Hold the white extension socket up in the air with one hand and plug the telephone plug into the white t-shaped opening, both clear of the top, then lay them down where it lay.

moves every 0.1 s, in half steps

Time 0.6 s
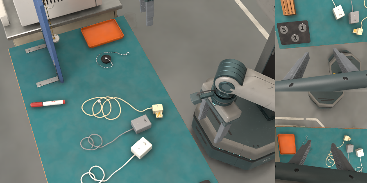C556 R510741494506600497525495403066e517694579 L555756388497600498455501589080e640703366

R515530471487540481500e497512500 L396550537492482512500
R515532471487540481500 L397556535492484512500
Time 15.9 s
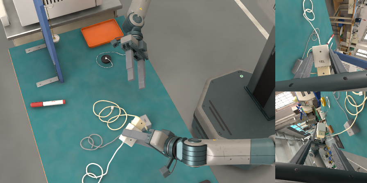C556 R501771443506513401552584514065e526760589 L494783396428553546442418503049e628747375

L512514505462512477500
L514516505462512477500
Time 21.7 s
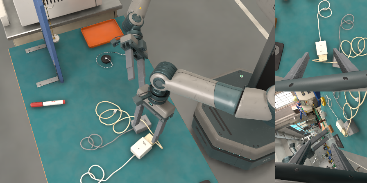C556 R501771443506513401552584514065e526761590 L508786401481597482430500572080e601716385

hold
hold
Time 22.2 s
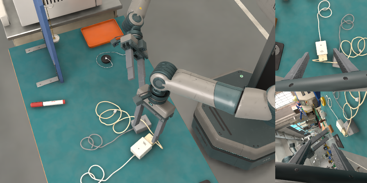C556 R501771443506513401552584514065e526761590 L508786401481597482430500572080e601716385

done
